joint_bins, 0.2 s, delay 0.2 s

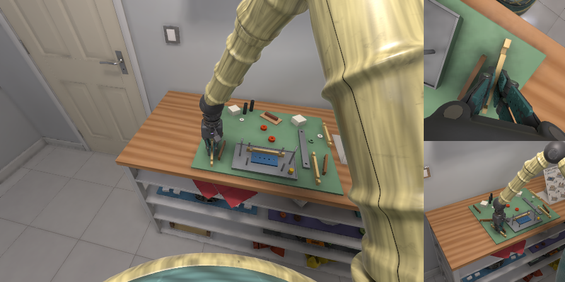R joints 134 -10 20 103 -16 -31 33, 698 30 39, 0 0 -100, -3 100 0, 9. Torso joints 649. Base. Camera 132 4 641, 71 3 -70, 5 -100 0

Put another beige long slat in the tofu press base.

129 128 128 128 128 127 128 0 128 128 128 128
